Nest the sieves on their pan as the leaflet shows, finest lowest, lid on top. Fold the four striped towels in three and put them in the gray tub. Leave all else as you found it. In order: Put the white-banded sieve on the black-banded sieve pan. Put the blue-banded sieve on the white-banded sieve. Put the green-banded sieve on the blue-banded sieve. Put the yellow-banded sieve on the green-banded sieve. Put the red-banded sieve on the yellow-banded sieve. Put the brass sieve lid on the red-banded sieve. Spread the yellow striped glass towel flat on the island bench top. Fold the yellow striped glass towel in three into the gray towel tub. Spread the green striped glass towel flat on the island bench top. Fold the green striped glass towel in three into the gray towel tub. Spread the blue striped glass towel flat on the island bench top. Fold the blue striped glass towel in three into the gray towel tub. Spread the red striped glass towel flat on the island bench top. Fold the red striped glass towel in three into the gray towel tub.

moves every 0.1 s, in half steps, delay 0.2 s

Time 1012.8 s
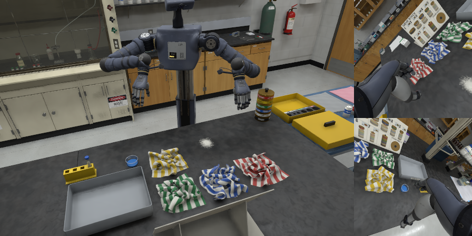C532 R449644540500600500477500403096t515488623i521606624m504606625r487607622l472604602e383611603 L575652527501600500494500600047t515484625i521422625m504422625r487422622l473420609e619636612

R539522487500492500500 L416498470500522502500
R537522489498492500500 L418498472498522500500
R535520489498492500500 L426500474498522500500
R527514492500494500500 L445500482500516502500
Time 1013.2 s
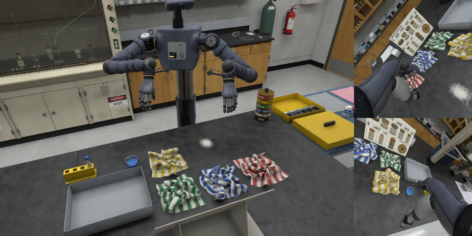C532 R457649537499600501484500401096t515488623i521606624m504606625r487607622l472604602e389613598 L557652520500600500511500599047t515484625i521422625m504422625r487422622l473420609e611638599

R516508497500496500500 L465498487500508502500
R508504501 L484500495500504500500
R502500500
hold
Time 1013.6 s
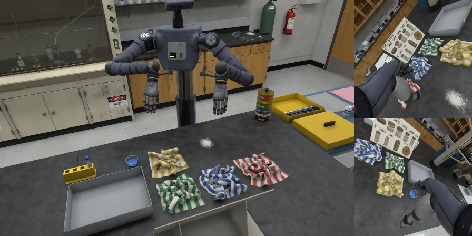C532 R462652535499600500488500401096t515488623i521606624m504606625r487607622l472604602e393615596 L546652516500600500521500598047t515484625i521422625m504422625r487422622l473420609e603640590

hold
R500500500
hold
B500500498
B500500492
B500500483
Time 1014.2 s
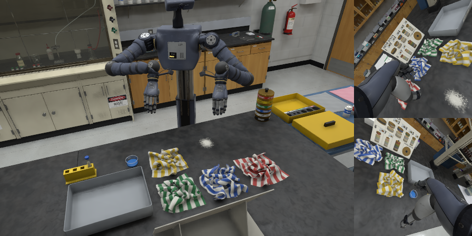C532 R462652535499600500488500401096t515488623i521606624m504606625r487607622l472604602e393615595 L546652517500600500522500598047t515484625i521422625m504422625r487422622l473420609e603640590

B500500474
R496500502 L494498500 B500500466
B500500458
R496500502 B500500450
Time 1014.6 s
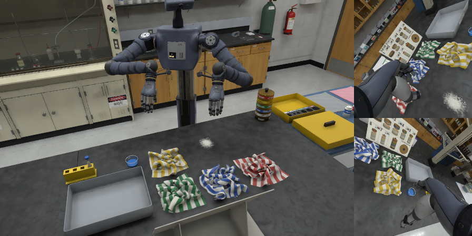C532 R457652537499600500483500401096t515488623i521606624m504606625r487607622l472604602e390615600 L539652515500600500526500597047t515484625i521422625m504422625r487422622l473420609e599640585

B500500443
B500500437
L498500502 B500500433
B500500428
